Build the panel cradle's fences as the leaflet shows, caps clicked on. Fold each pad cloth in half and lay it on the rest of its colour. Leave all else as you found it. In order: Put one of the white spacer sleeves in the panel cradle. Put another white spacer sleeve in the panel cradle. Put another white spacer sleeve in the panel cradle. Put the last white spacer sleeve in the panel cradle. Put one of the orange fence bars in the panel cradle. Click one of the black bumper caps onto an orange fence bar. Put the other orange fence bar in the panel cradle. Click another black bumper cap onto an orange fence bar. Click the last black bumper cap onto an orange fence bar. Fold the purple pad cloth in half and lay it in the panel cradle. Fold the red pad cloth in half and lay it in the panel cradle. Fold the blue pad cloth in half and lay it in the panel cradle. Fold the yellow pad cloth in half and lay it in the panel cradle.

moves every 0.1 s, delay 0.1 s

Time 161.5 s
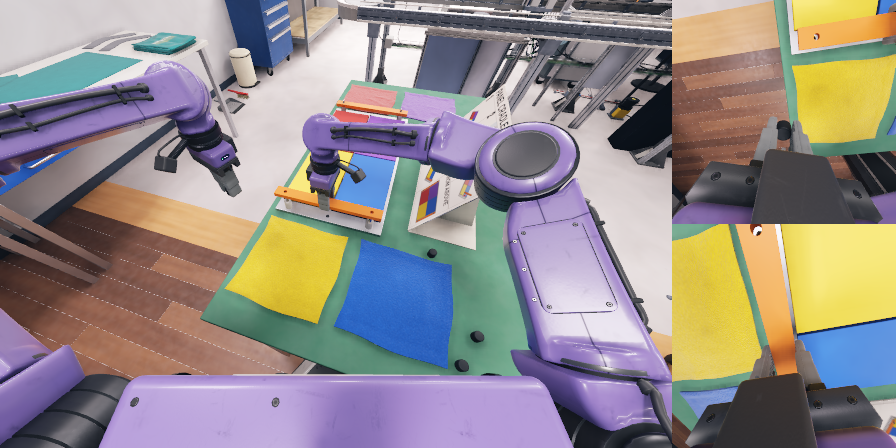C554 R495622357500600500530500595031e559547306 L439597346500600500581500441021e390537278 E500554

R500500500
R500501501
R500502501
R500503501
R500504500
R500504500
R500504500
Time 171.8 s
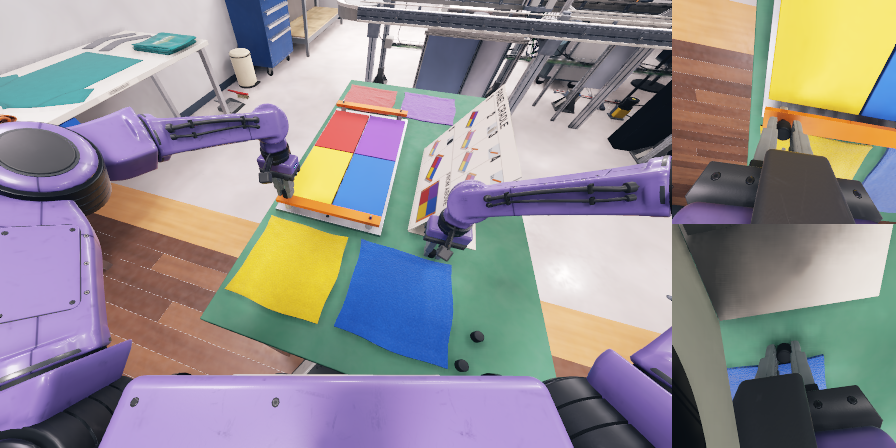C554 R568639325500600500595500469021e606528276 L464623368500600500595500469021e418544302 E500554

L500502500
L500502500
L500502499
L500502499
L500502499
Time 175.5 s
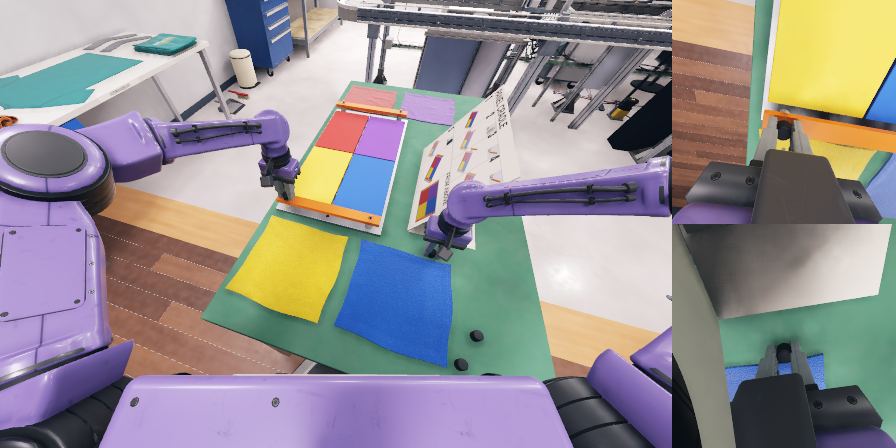C554 R568639326500600500595500469021e606528277 L464626368500600501595500469021e418546303 E500554

hold
L500509499
L500506499
L500504499
L500502499
L500500499
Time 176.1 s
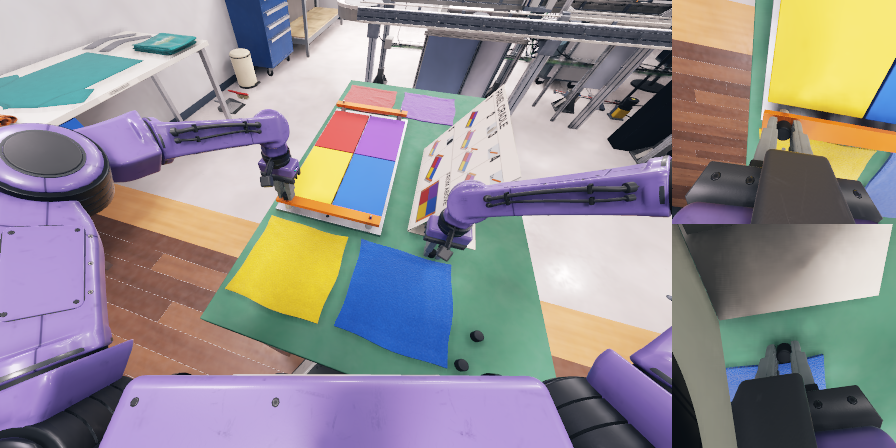C554 R568639326500600500595500469021e606528276 L464625368500600500595500469021e418545303 E500554

L500499499
hold
hold
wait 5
L500499499499500500523
hold
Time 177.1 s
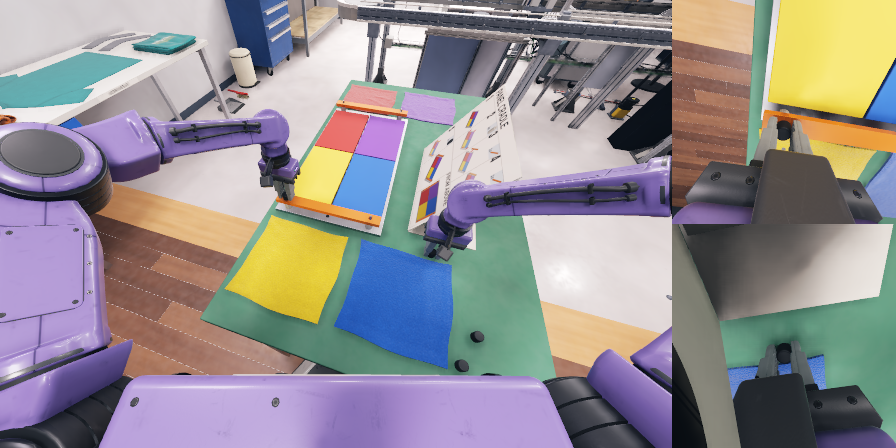C554 R568639325500600500595500469021e606528276 L464625368500600500595500469021e418545302 E500554

hold
L500500500
hold
hold
R499494498 L500494500
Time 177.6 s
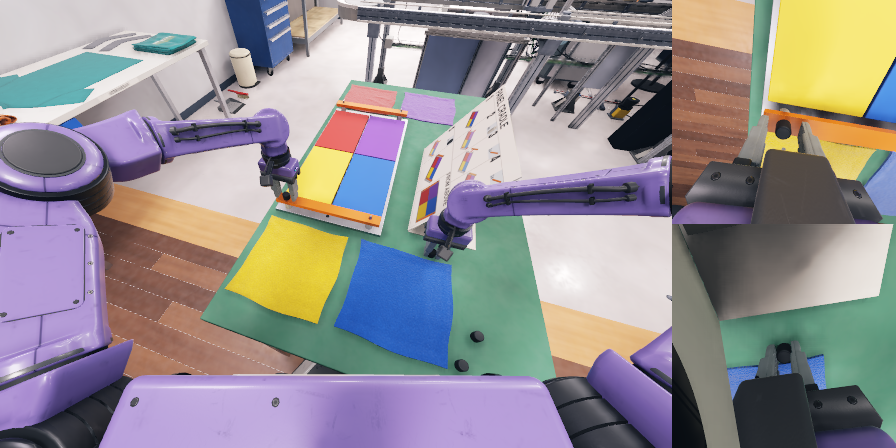C554 R568639325500600500595500469021e606528276 L464625368500600499595500469044e418545302 E500554

R499488496 L500488500
R498479494 L500479501
R496473492 L500473500
R492468494 L500471500e498490494
R487466496 L501472498501501500500
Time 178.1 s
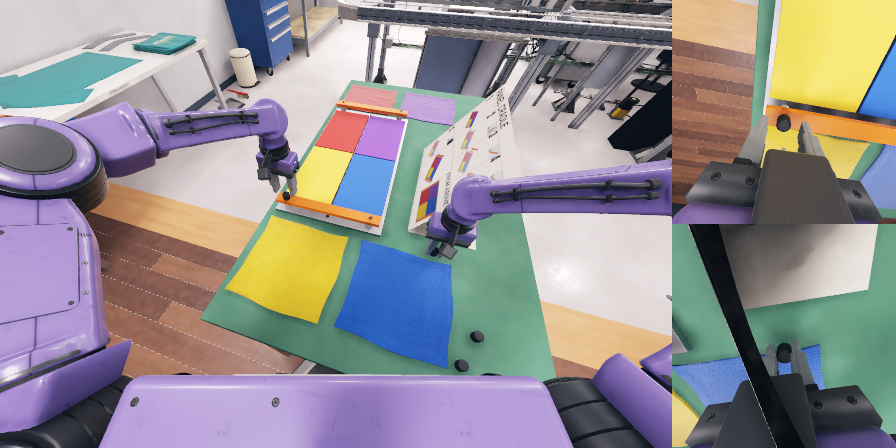C554 R567632324500600500595500469021e606525272 L464619368500600500595500469044e418543301 E500554

R477466501e491488493 L501478494500502500500
R467468506e484488502 L501483490500503500500
R456471510e476488511 L501487483500504500500
R450475512e469488517 L502489477500504500500
R448481513e466491520 L503490469500504500500
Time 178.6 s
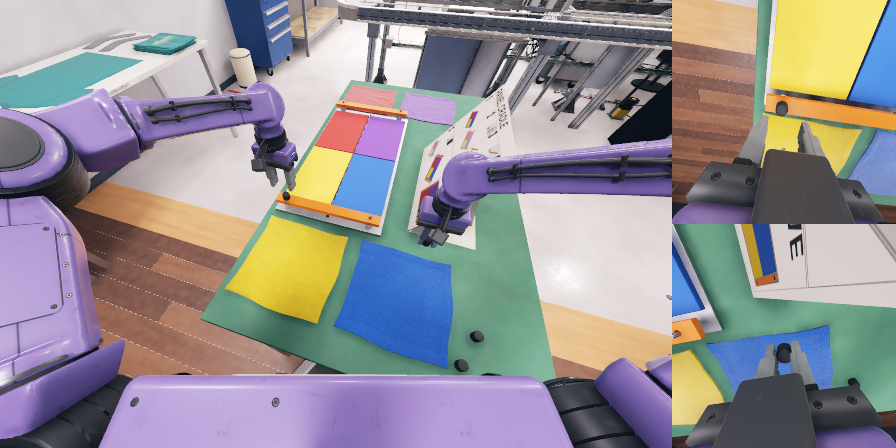C554 R557620325500600500595500469021e602520270 L465611365500600500594500466044e416539299 E500554

R450486514e466494521 L504491462500504500500
R454490518e467498522 L505492455500504500500
R458492523e468502524 L506493449500504500500
R461494530e469506526 L506495443500504500500
R464496535 L507496439499504500500
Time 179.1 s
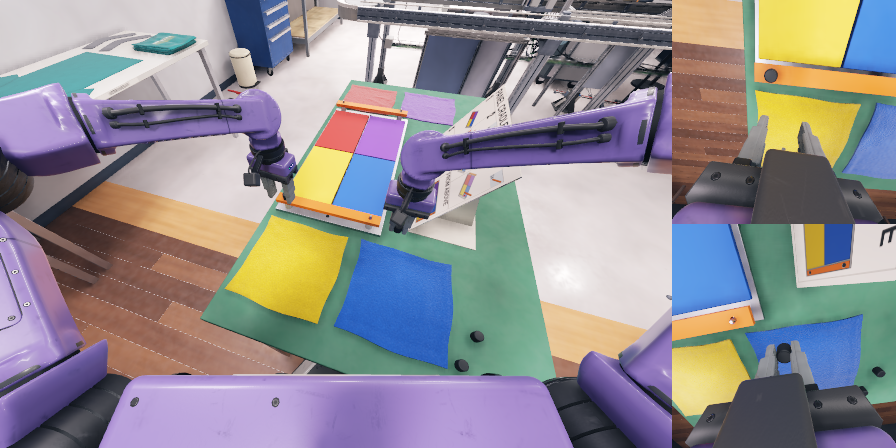C554 R539615332500600499595499469021e589517278 L467608349500600501592500461044e410533292 E500554

R468497537 L506498439499504500500
R473498535 L506499443e482491478
R479499530 L505500452499503500500
R485500523 L504500463
R491500515 L503500477
